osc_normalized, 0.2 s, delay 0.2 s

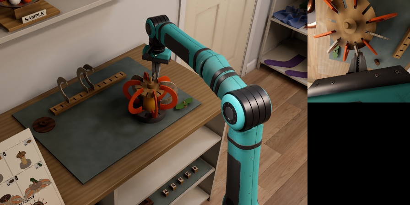R 710 -96 161, -1 2 -100, 80 61 0, 3. Base. Camera -365 741 1176, 60 -46 -65, -59 -81 3

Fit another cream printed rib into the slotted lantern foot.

[-0.001, 0.000, -0.007, 0.000, 0.000, 0.000, 1.00, 0.000, 0.000, 0.000]
